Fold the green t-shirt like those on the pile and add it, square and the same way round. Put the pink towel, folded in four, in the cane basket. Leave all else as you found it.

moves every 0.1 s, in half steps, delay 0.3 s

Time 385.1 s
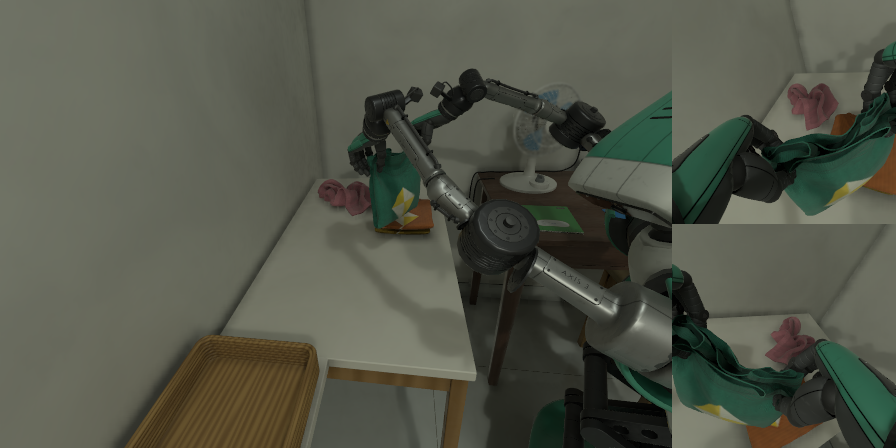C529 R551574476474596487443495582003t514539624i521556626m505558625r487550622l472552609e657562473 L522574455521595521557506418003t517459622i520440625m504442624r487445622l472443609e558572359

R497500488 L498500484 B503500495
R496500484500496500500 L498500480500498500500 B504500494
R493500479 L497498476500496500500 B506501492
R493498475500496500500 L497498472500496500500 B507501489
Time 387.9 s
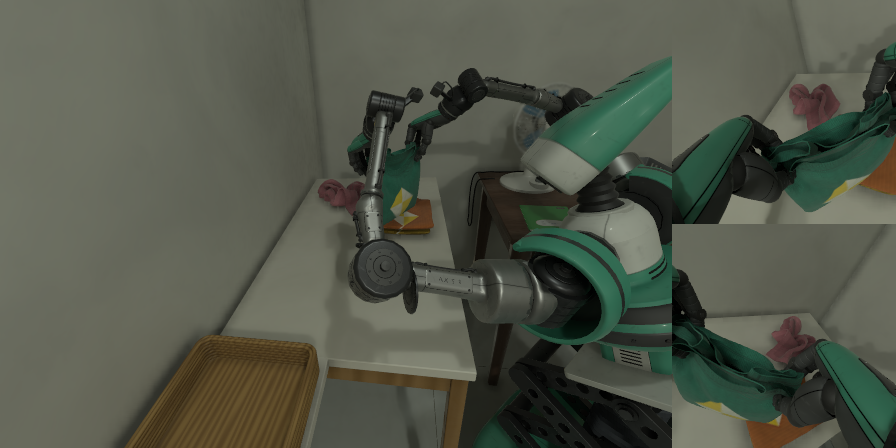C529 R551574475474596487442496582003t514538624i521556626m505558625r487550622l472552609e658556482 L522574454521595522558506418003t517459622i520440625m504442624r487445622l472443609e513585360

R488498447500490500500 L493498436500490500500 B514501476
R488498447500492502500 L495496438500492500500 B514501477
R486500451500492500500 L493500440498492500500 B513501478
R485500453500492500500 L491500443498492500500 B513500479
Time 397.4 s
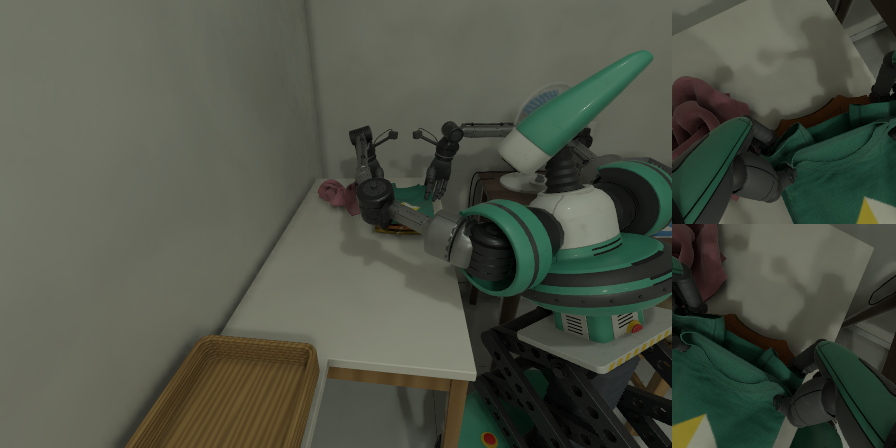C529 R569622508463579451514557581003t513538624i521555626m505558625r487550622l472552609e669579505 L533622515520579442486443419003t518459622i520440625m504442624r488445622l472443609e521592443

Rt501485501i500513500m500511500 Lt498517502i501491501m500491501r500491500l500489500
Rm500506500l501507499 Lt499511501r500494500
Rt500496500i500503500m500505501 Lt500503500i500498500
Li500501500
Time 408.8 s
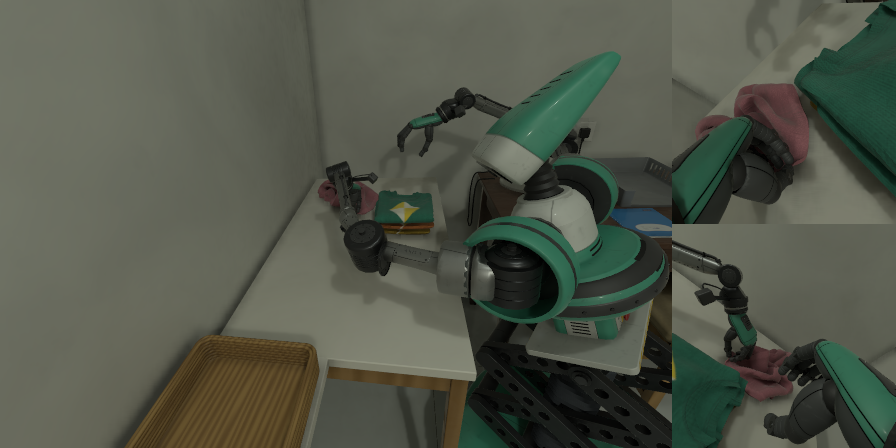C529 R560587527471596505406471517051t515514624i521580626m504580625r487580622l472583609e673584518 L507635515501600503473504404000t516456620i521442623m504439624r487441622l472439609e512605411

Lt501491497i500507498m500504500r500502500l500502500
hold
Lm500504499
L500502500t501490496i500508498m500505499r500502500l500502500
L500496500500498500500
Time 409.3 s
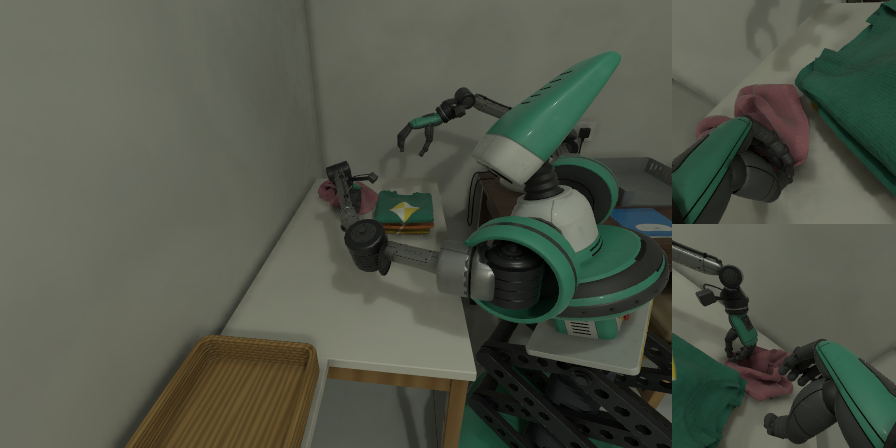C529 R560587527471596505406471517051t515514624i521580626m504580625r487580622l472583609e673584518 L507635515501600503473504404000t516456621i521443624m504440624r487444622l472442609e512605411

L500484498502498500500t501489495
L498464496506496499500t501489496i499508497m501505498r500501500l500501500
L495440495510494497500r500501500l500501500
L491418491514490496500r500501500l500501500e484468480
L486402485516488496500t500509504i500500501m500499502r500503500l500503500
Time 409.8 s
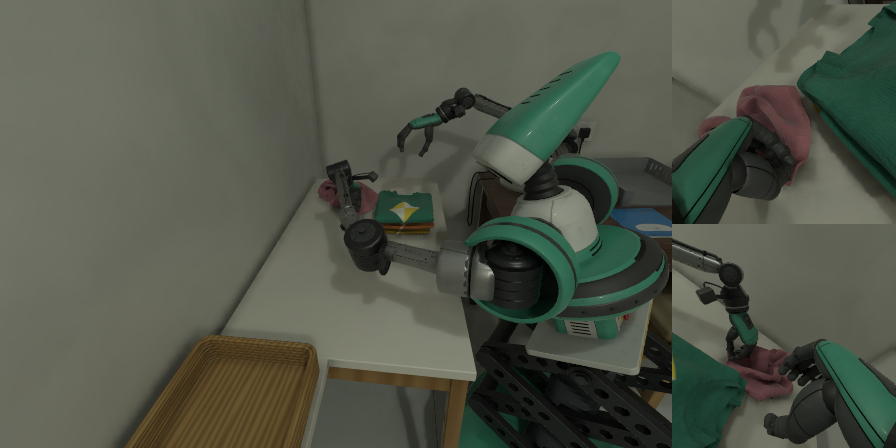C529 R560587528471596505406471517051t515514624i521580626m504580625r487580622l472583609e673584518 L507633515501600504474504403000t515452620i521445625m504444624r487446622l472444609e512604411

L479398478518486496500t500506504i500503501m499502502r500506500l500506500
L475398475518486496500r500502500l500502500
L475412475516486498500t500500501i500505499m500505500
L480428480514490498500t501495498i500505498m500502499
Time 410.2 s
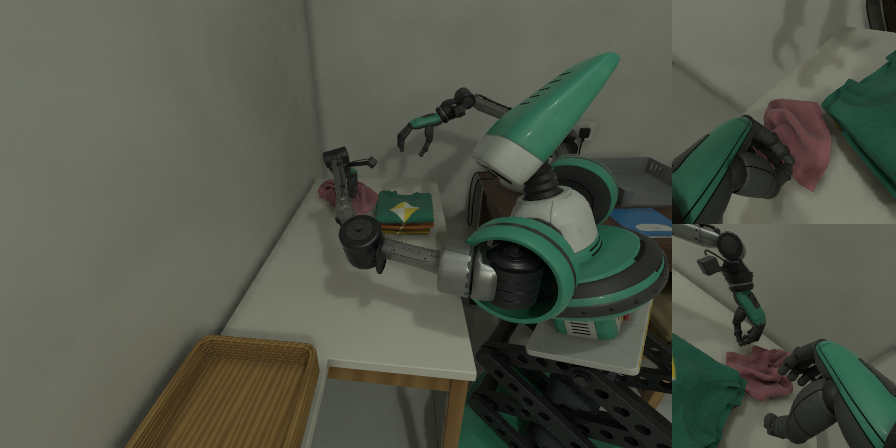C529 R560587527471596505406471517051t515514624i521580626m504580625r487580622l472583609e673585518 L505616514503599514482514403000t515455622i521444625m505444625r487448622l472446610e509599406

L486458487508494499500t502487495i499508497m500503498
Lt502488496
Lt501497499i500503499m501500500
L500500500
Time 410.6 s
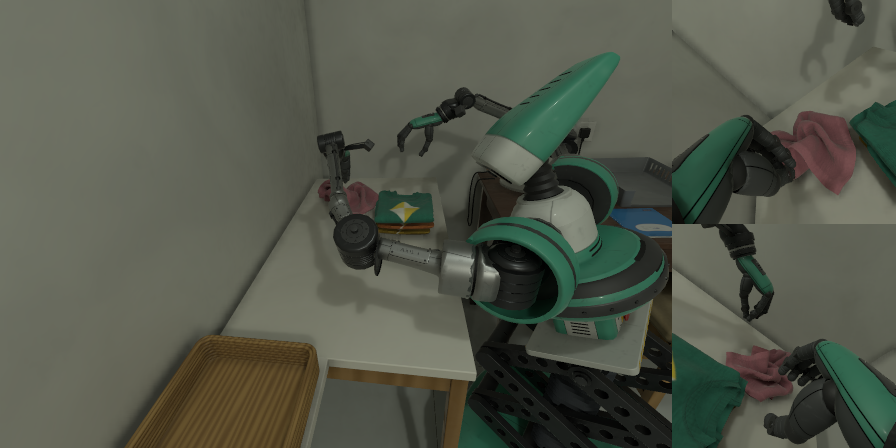C529 R560587527471596505406471517051t515514624i521580626m504580625r487580622l472583609e673584518 L500600510502597525490525404000t515457624i521448625m504448625r487449622l472447609e506595400

L502506502498502500500t501500499i500502499m500499500r500499500l500499500
L506518503496504500500t500501500i500501500l500498500
L511536509492508501500t500507500i500494500m499494500r500493500l500495500
L514550513488510501500t501510501i500489501m500491501r500492500l500492500
L516560514486512502500t501507501i500494500m500494501r500492500l501494500
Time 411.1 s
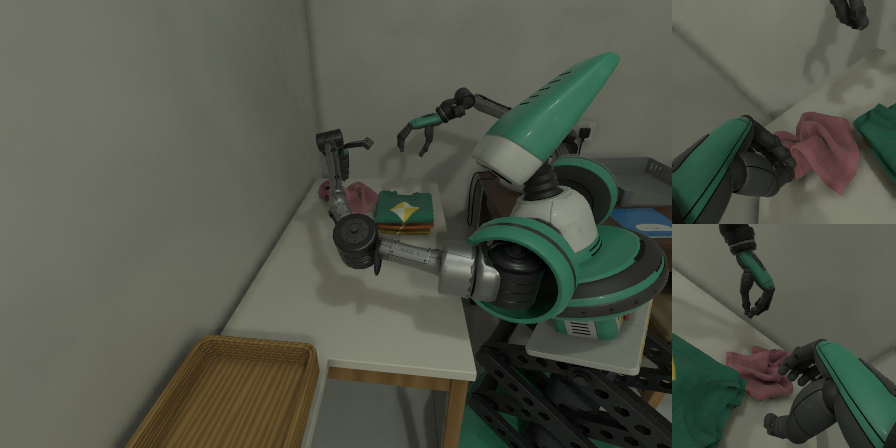C529 R560587527471596505406471517051t515514624i521580626m504580625r487580622l472583609e673584518 L500599509502597525490525404000t515457624i521447625m505448625r487449622l472447609e506595400

L518562512486512504500t500506501i500494500m500495501r500494500l500493500
L516558512486512504500t500504500m500496500r500495500l500494500
L511552511488512503500t500506500i500495500m500495500r500494500l500494500
L511548509490510501500t500504500i500497500r500496500
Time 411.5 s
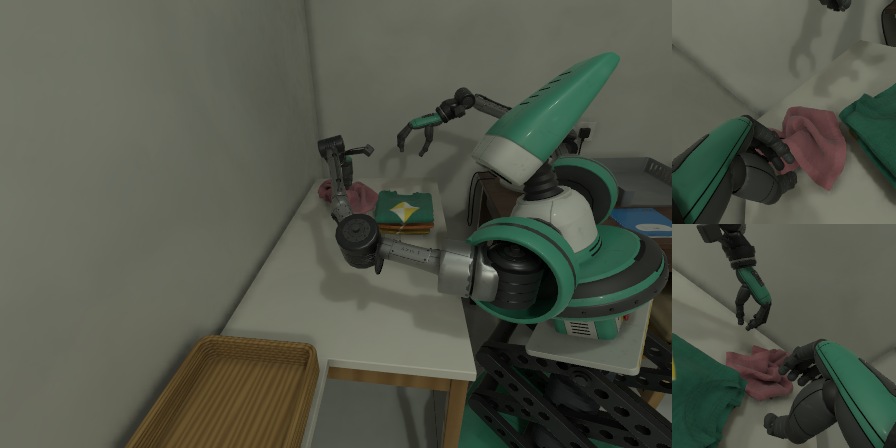C529 R560587527471596505406471517051t515514624i521580626m504580625r487580622l472583609e673584518 L502609511503598517484518403011t515465624i521439626m504440625r487441622l472440609e508597404

L509544507492508501500t500504500i500496500m500496500r500496500l500496500
L507542507494506503500t500504500i500496500m500496500r500497500l500496500
L505540507494506503500t500505500i500495500m500495500r500495500l500495500
L505536505494506503500e507504509
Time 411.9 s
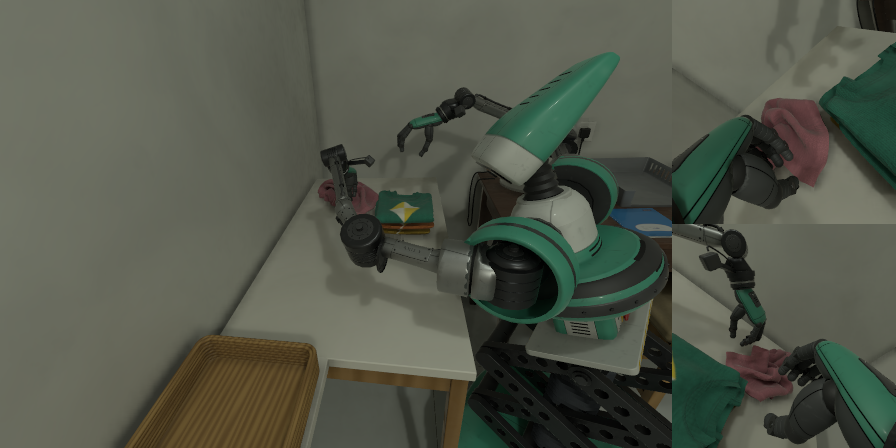C529 R560587527471596505406471517051t515514624i521580626m504580625r487580622l472583609e673584518 L505620513502600509476509403020t515471625i521435626m504435625r487435622l472433609e510600409

L504530504496504500500t500508500i500492500m500492500r500492500l500492500
L502526502t500511500i500489500m500489500r500489500l500490500
L502524500t500510500l500491500
L500520498
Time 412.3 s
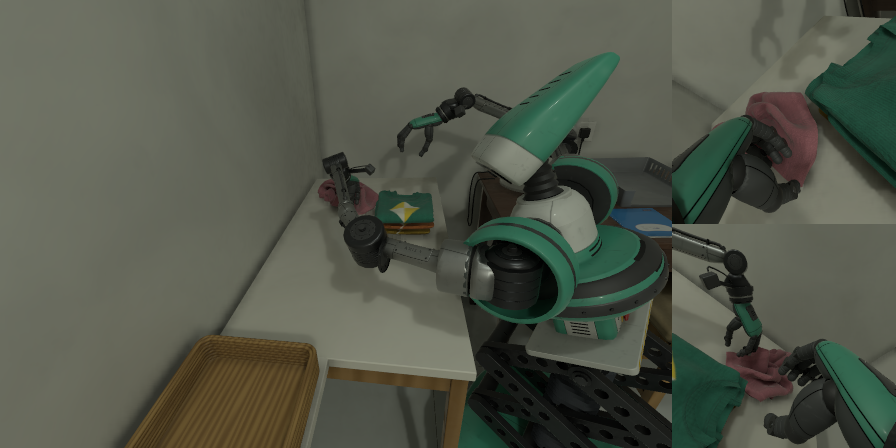C529 R560587527471596505406471517051t515514624i521580626m504580625r487580622l472583609e673584518 L506628515501600504471504404030t515475625i521431626m504430625r487430622l472428609e512602411

L500516498
L500512500
L500508500
hold
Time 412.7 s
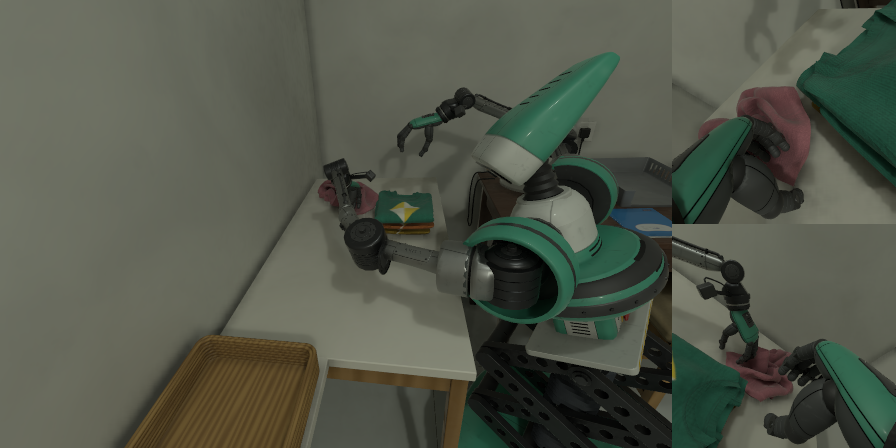C529 R560587527471596505406471517051t515514624i521580626m504580625r487580622l472583609e673584518 L506634515501600503470504405051t515486625i521420626m504420626r487420622l472418610e512604411

L500504500i499500500
Lt500498500r500503500l500502500
Lt501493500i500503500m500501500r500506500l500506500
L500504502t501488499i500506500m500503500
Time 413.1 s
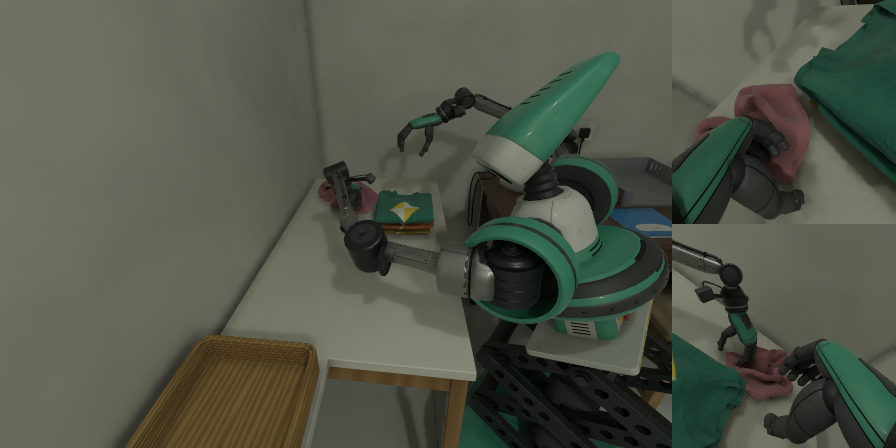C529 R560587527471596505406471517051t515514624i521580626m504580625r487580622l472583609e673584518 L506635515501600504471504405052t515487625i521420626m504420625r487419622l472418610e512605411

Lt501481497i500509499m500505499
L502504502t502477495i500512498m500507499r500503500l500502500
Lt499504501i500501500m500500501r500501500l500499500
L500502500t499510502i500500501m500503501r500502500l500501500
L500502500t499505502i500500501m500500501r500505500l500505500
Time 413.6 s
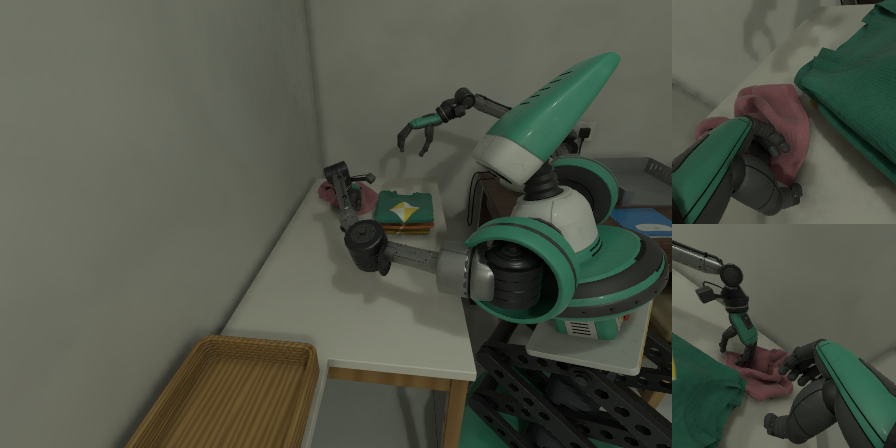C529 R560587527471596505406471517051t515514624i521580626m504580625r487580622l472583609e673584518 L506635515501600504470504405038t516476624i521424626m504422625r487425622l472424610e512605411

L500502502t501490498i500505499m500502500
L500504502t502480495i500510498m500504499
L500504502t502480494i500511497m500506499r500503500l500503500
L500502502t501486495i500509498
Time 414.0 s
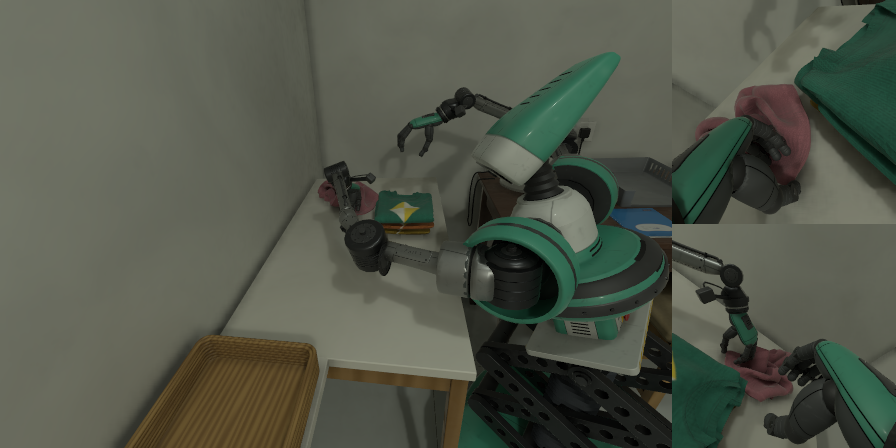C529 R560587527471596505406471517051t515514624i521580626m504580625r487580622l472583609e673584518 L506635515501600504471504405034t515476624i521428626m504426625r487427622l472425610e512605411

L500502502t500492497i500507498m500505499r500503500l500503500
Lr500503500l500503500
L502502502t500494498i499506499m500503500r500503500l500503500
Lt500493498i499507499m500503500l500503500
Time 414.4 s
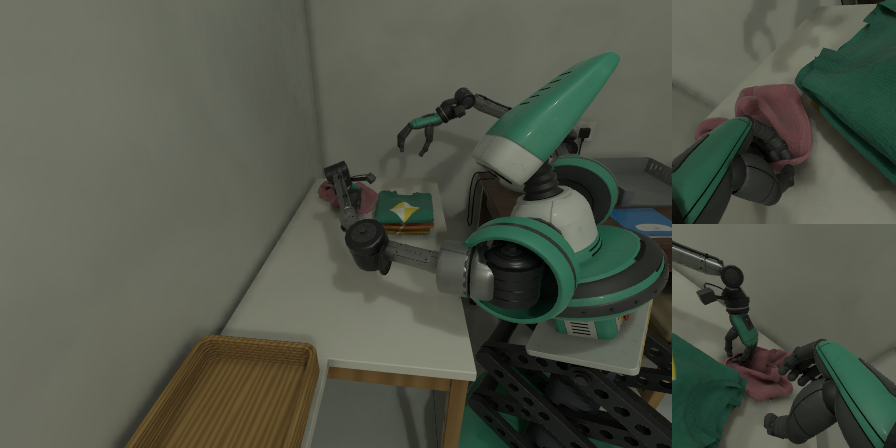C529 R560587527471596505406471517051t515514624i521580626m504580625r487580622l472583609e673584518 L507635516501600504471504405007t517456619i521437623m504431624r487432622l472430610e513605412

L502500502r500502500
L500502502t500492497i500508498m500503500r500502500l500502500
L500502502t501491497m500503500r500503500l500502500
L500502502
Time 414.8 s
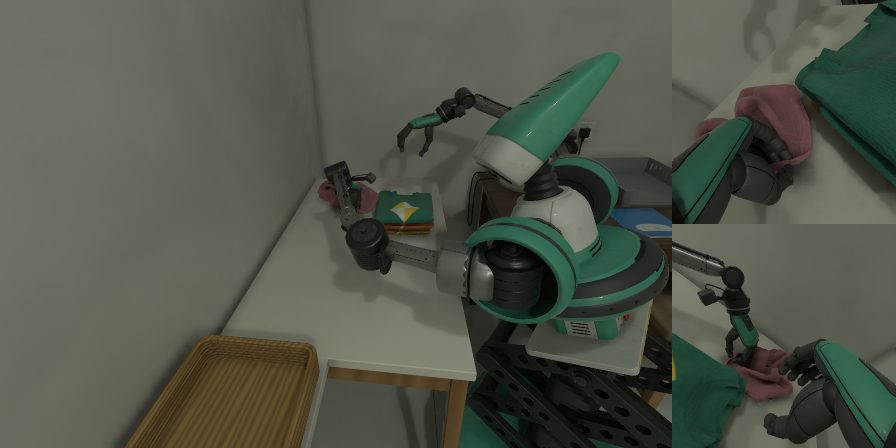C529 R560587527471596505406471517051t515514624i521580626m504580625r487580622l472583609e673584518 L507635516501600504471504405005t517456620i521438624m504434624r487436622l472433610e513605412

L500502502i500508497m500503499l501502500
L500502502t500490496i500509497r500501500
L500502502m501503499r500501500
L500502502
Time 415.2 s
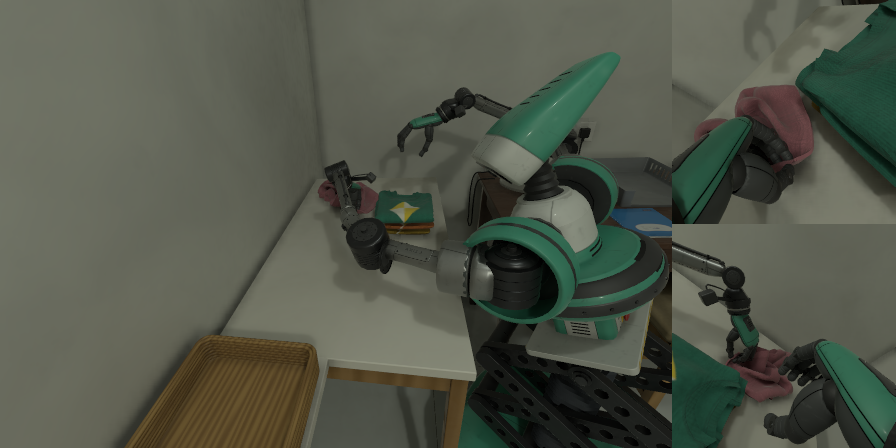C529 R560587527471596505406471517051t515514624i521580626m504580625r487580622l472583609e673584518 L507635517501600504471504405004t517456620i521438624m504436624r487438622l472436610e513605413

hold
Li499510497
Lt500490496r500501500
Ll500501500
Lt501487494i500512496m500504499
L500500502t501485493i500513496
L500498502m500505499
L500490502t501484493
L498480504i499513495r500501500l500501500
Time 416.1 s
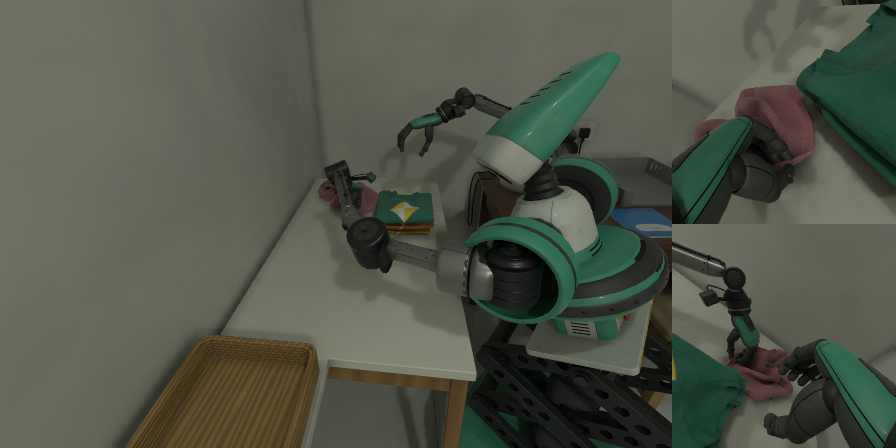C529 R560587527471596505406471517051t515514624i521580626m504580625r487580622l472583609e673584518 L507635517501600504471504405003t517456621i521438625m504436624r487440622l473438610e514605413

L495466507502498500500t501483492i499514495m500505498r500502500
L491454507506496499500l500502500
L485438508512490497500i499515495m500506498
L481424508516486496500
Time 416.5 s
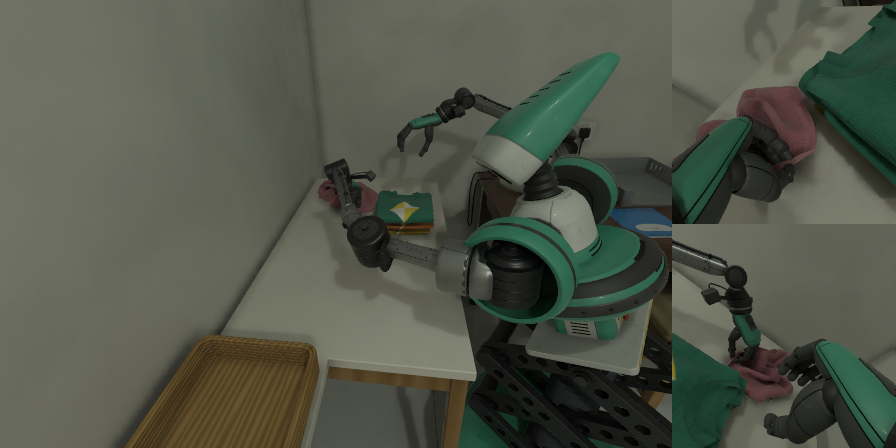C529 R560587527471596505406471517051t515514624i521580626m504580625r487580622l472583609e673585518 L507633518501600504471504405002t517455621i521438625m504437624r487440622l473438610e514604414

L477416507520484496500e488470485
L478414503520484496500t501483492
L478414501522484495500r500501500
L480420500520486498500
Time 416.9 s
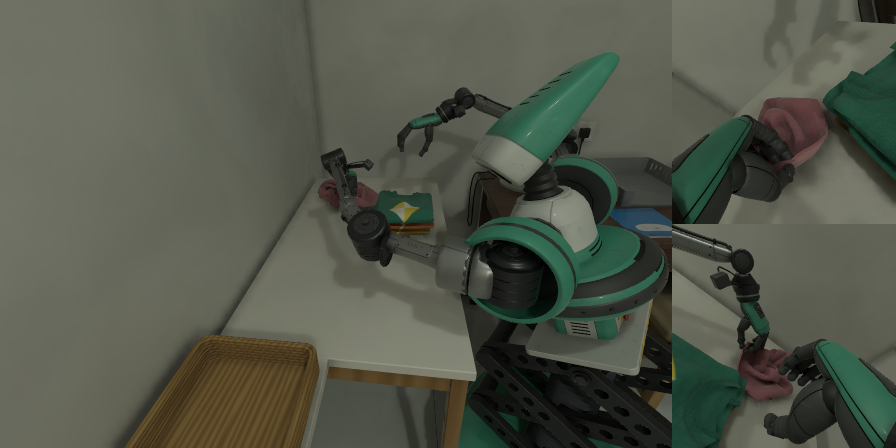C529 R560587527471596505406471517051t515514624i521580626m504580625r487580622l472583609e673584518 L504622520503599511476511403002t517455621i521438625m504438624r487441622l473440610e514600414

L484434500518488498500t501483492
L490450499512492499500
L494474499508496499500i499516494m500506498
hold
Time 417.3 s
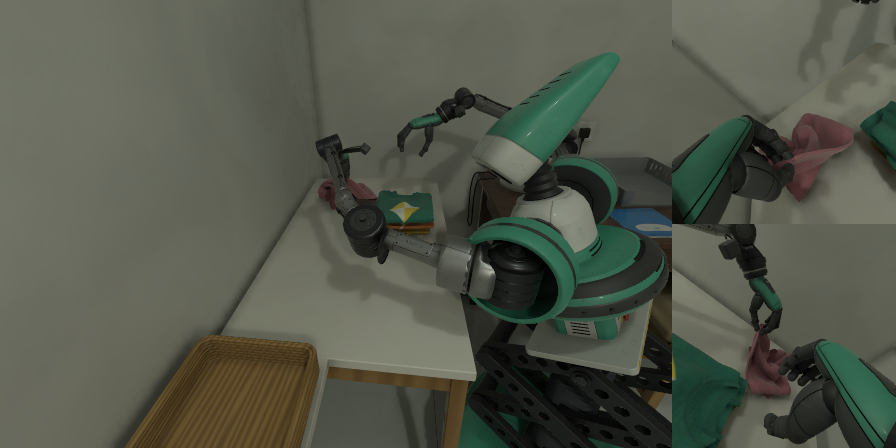C529 R560587527471596505406471517051t515514624i521580626m504580625r487580622l472583609e673585518 L499605521503597525487525404002t517455621i521438625m504438624r487442622l473440610e512595411

hold
hold
hold
hold
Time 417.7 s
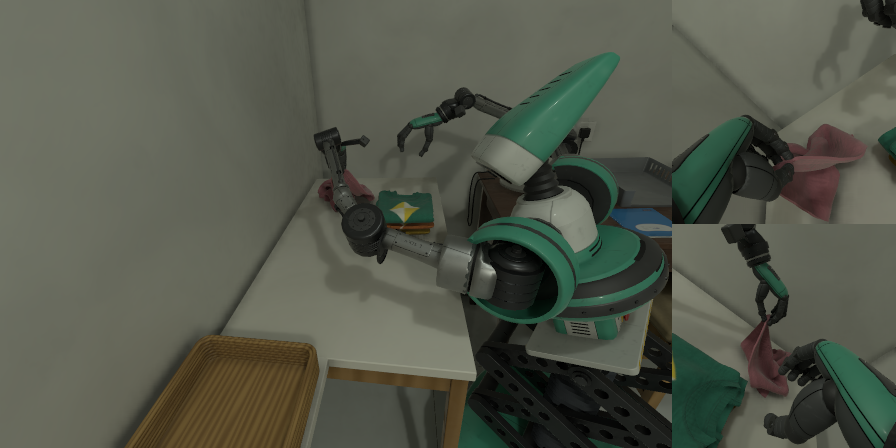C529 R560587527471596505406471517051t515514624i521580626m504580625r487580622l472583609e673585518 L498598521503595531491531405002t517455621i521438626m504438625r487442622l473440610e511593409

Lr500501499
L502500500
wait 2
L500496498
L500486498502496500500t502481491i499517494
L498472498506494499500t502480490m501507497
L496456498512492499500i499518493l500501500
L494442499516490498500r500501500
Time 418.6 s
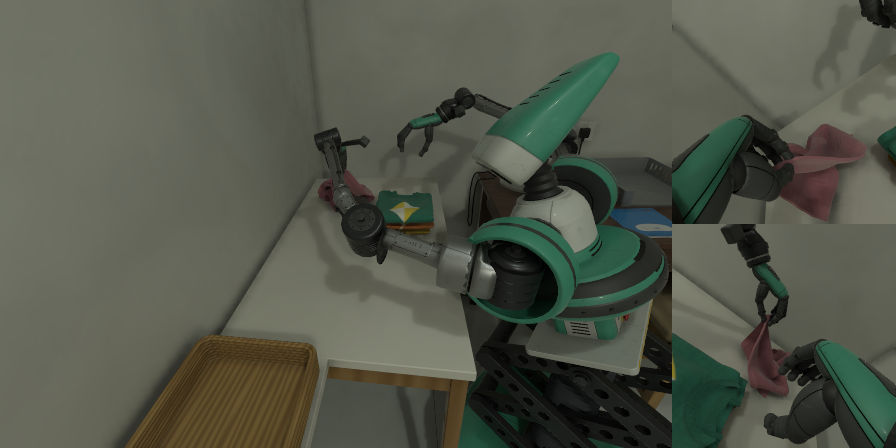C529 R560587527471596505406471517051t515514624i521580626m504580625r487580622l472583609e673585518 L498598521503595531491531405002t517455621i521438626m504438625r487442621l473440610e511594409

L494432499516488500500m500507497e496480484
L496428496516486500500e496474484
L496428496518486500500e494474487
L498428498518486500500
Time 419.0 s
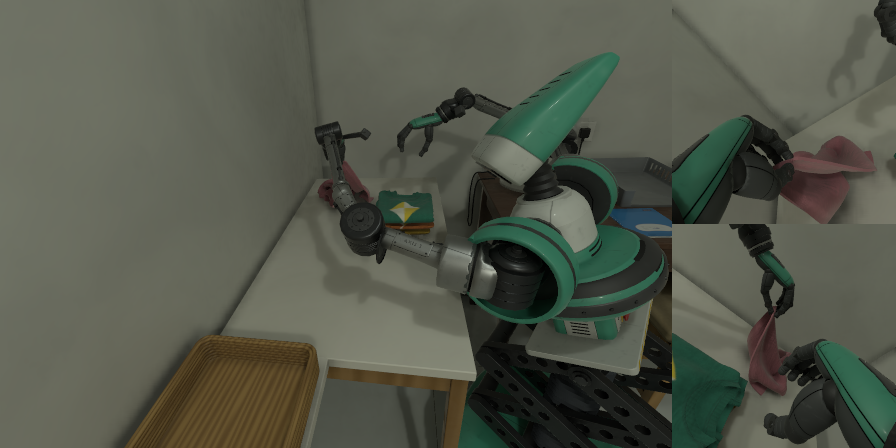C529 R560587527471596505406471517051t515514624i521580626m504580625r487580622l472583609e673585518 L497589521501592539497539408001t517454621i521437626m505438625r487442622l473441610e510592407

L498430498518486500500
L500424498518486502500
L502424496518486502500
L504426496518486502500
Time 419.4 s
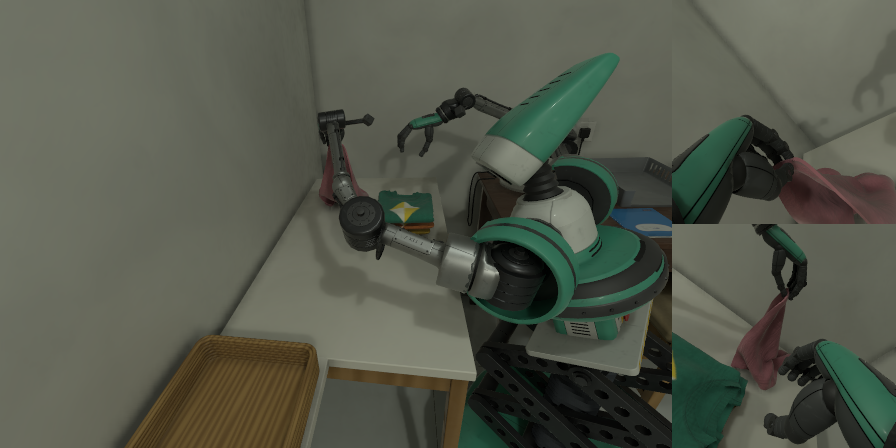C529 R560587527471596505406471517051t515514624i521580626m504580625r487580622l472583609e673585518 L496574521497587549506550413001t516454621i522437626m504438625r487443622l473441610e510587405

L503426492518486502500
L503426488519486504500
L502424484517486504500e503472488
L504424479517486504500e502468484
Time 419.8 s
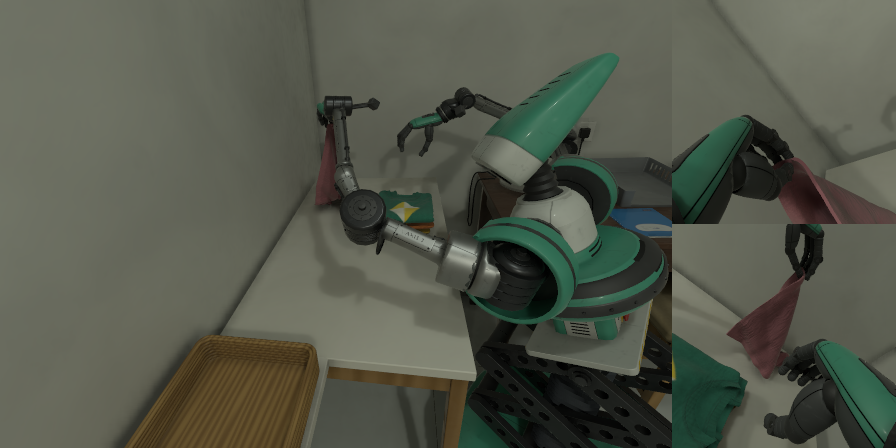C529 R560587527471596505406471517051t515514624i521580626m504580625r487580622l472583609e673585518 L496559521490580559513560421001t516454621i522437626m504438625r487443622l473441610e510583404

Re500498500 L503422475519486504500
L505422473519486506500
L507426473517486506500
L505442477513486505500
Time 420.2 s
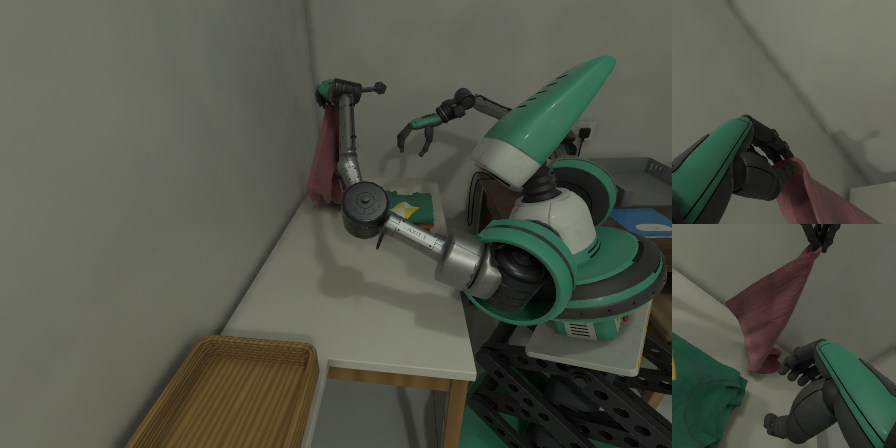C529 R560587528471596505406471517051t515514624i521580626m504580625r487580622l472583609e672586519 L496544518482572567519569431001t516453621i522437626m504437625r487443622l473441610e511577401

L502454486510490503500
L503466490506494503500
L501480492504496502500
hold
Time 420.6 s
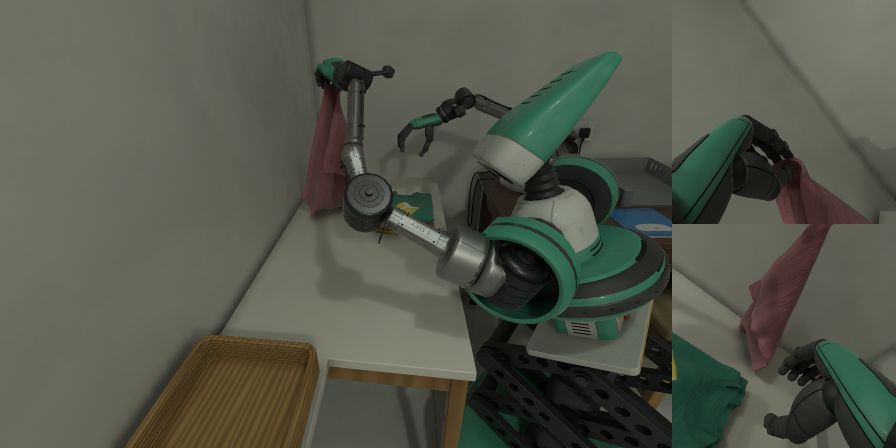C529 R560587527471596505406471517051t515514624i521580626m504580625r487580622l472583609e673585518 L497529513473564572522577440001t516453620i522437626m504437625r487443622l473441610e511572398

hold
hold
hold
hold
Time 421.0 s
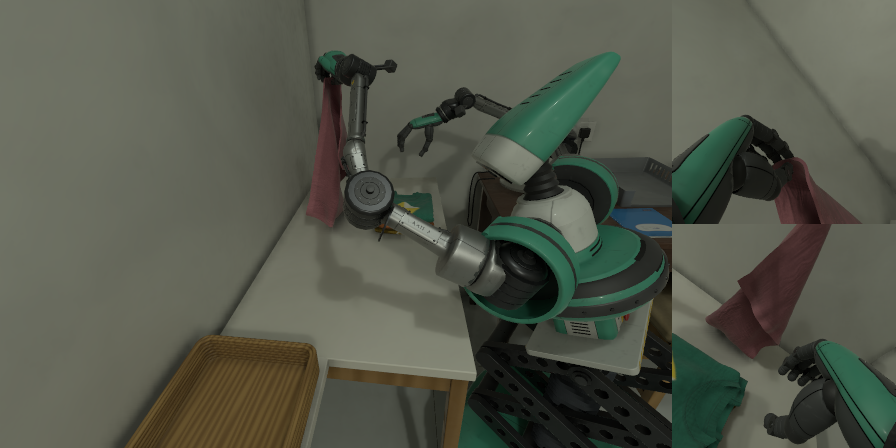C529 R560587527471596505406471517051t515514624i521580626m504580625r487580622l472583609e673585518 L497526512471562573523579443001t516453620i522437626m504437625r487443622l473441610e512570398

hold
hold
hold
hold
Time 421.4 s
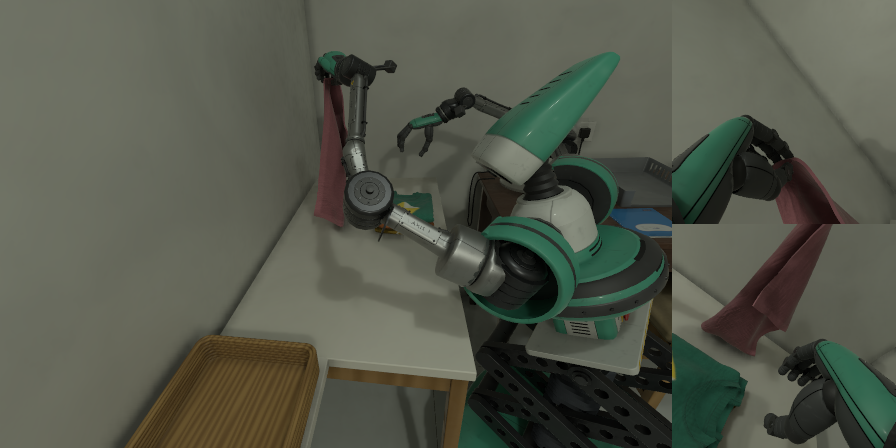C529 R560587527471596505406471517051t515514624i521580626m504580625r487580622l472583609e673585518 L497526512471562573523579443001t516453620i522437626m504437625r487443622l473441610e512570398

hold
hold
hold
hold
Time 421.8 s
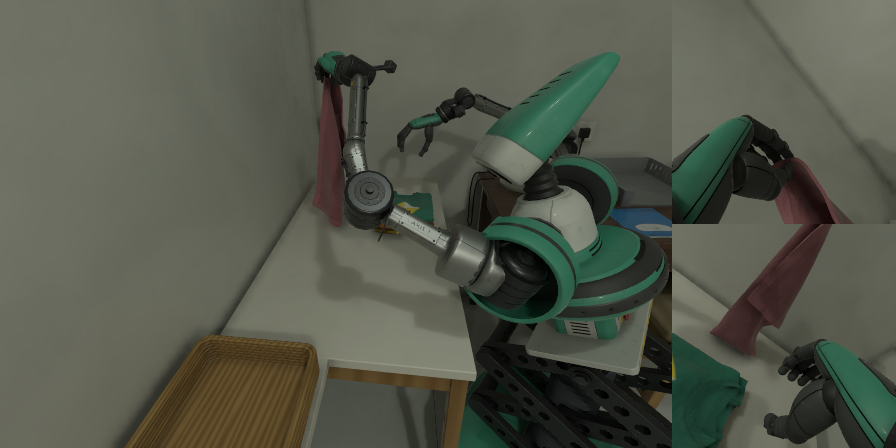C529 R560587527471596505406471517051t515514624i521580626m504580625r487580622l472583609e673585518 L497526512471562573523579443001t516453620i522437626m504437625r487443622l473441610e512570398

hold
hold
hold
hold
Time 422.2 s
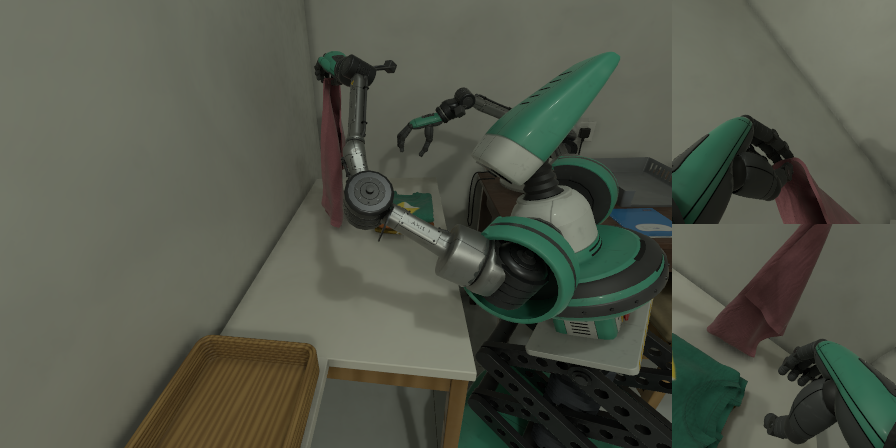C529 R560587527471596505406471517051t515514624i521580626m504580625r487580622l472583609e673585518 L497526512471562573523579443001t516453620i522437626m504437625r487443622l473441610e512570398

hold
hold
hold
hold
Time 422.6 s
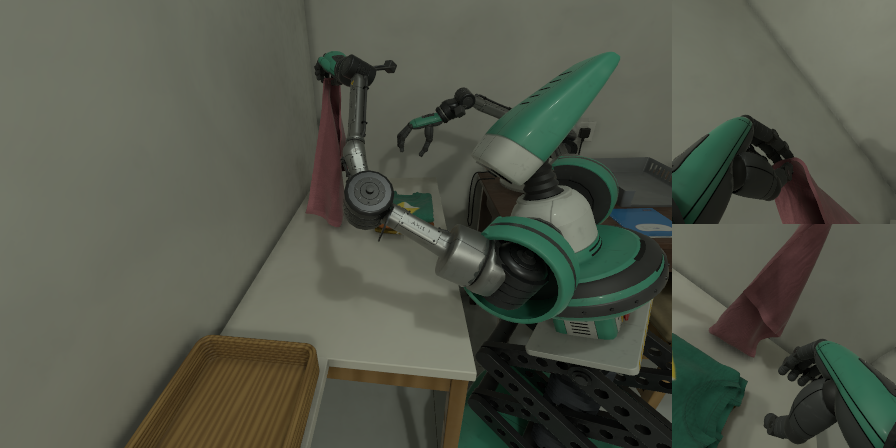C529 R560587527471596505406471517051t515514624i521580626m504580625r487580622l472583609e673585518 L497526512471562573523579443001t516453620i522437626m504437625r487443622l473441610e512570398

hold
hold
hold
hold
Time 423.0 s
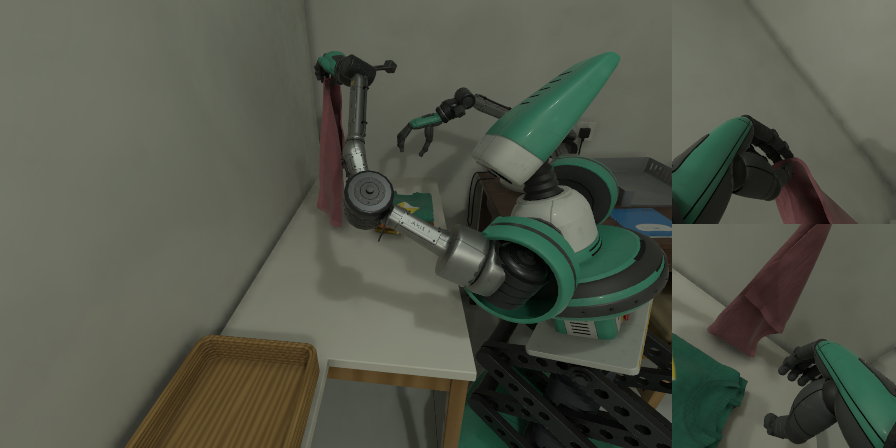C529 R560587527471596505406471517051t515514624i521580626m504580625r487580622l472583609e673585518 L497526512471562573523579443001t516453620i522437626m504437625r487443622l473441610e512570398

hold
hold
hold
hold
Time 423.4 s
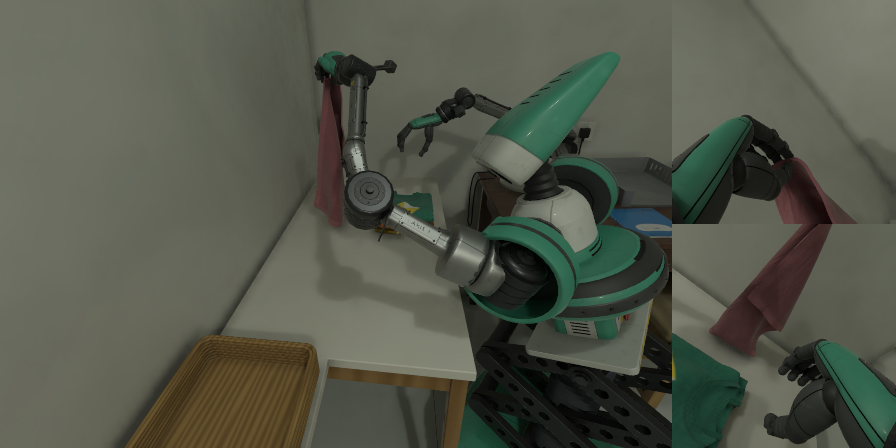C529 R560587527471596505406471517051t515514624i521580626m504580625r487580622l472583609e673585518 L497526512471562573523579443001t516453620i522437626m504437625r487443622l473441610e512570398

hold
hold
hold
hold
